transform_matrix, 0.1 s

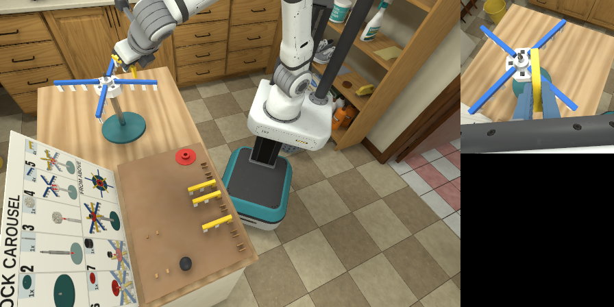R 369 -472 1182, -21 -61 -76, -94 33 -1, 11. Base. Camera 892 -51 1605, -60 -10 -80, -28 96 9
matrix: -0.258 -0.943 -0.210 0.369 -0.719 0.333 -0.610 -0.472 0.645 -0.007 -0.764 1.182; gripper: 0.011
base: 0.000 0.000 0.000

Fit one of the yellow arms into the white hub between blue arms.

matrix: -0.277 -0.934 -0.226 0.364 -0.725 0.357 -0.589 -0.488 0.630 0.001 -0.776 1.182; gripper: 0.000
